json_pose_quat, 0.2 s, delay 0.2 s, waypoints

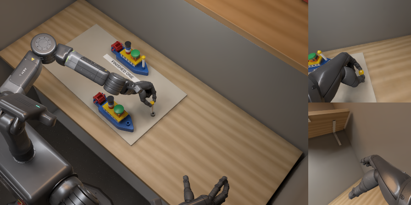R 328 -473 404, 86 38 -33, 49 -80 34, 96, tips 15 -12 123, 21 106 124, 4 106 125, -13 107 122, -28 104 102. L 561 -61 125, 6 -50 -87, -99 -12 0, 6, tips 15 -31 124, 16 -59 125, 6 -44 70, -10 -41 62, -21 -40 56. Base. Camera -60 -574 1405, 41 33 -85, 67 -74 3
{"right": {"position": [0.328, -0.473, 0.404], "rotation": [0.014, -0.754, -0.315, -0.577], "gripper": 0.096, "thumb": [0.015, -0.012, 0.123], "index": [0.021, 0.106, 0.124], "middle": [0.004, 0.106, 0.125], "ring": [-0.013, 0.107, 0.122], "little": [-0.028, 0.104, 0.102]}, "left": {"position": [0.561, -0.061, 0.125], "rotation": [0.172, 0.722, -0.642, 0.193], "gripper": 0.006, "thumb": [0.015, -0.031, 0.124], "index": [0.016, -0.059, 0.125], "middle": [0.006, -0.044, 0.070], "ring": [-0.010, -0.041, 0.062], "little": [-0.021, -0.040, 0.056]}, "base": [0.000, 0.000, 0.000]}

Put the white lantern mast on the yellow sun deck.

{"right": {"position": [0.327, -0.473, 0.405], "rotation": [0.013, -0.754, -0.315, -0.577]}, "left": {"position": [0.470, -0.034, 0.160], "rotation": [0.172, 0.722, -0.641, 0.194], "gripper": 0.001, "thumb": [0.016, -0.041, 0.121], "index": [0.018, -0.049, 0.122], "middle": [0.006, -0.044, 0.065], "ring": [-0.010, -0.041, 0.057], "little": [-0.021, -0.041, 0.053]}, "base": [0.000, 0.001, 0.000]}
